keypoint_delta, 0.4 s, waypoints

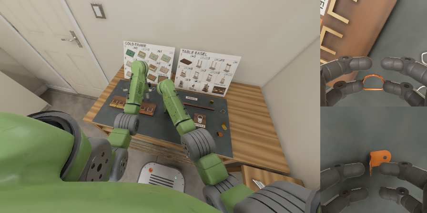R 102 650 376, 29 95 -8, 93 -30 -24, 16, tips 18 -18 130, 18 14 130, -18 14 130, -18 -14 130. L -111 619 500, 0 100 0, -20 0 98, 9, tips 18 16 128, 18 -10 127, -18 -21 131, -18 21 131. Base. Camera 1502, 0 83 56, 100 0 0

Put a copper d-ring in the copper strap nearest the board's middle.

R494478502482506505519494495t500492500i500512501m500511500r500488501 L510500495501500503501500494t500500500i500499501m500509496r500491496 B500500500
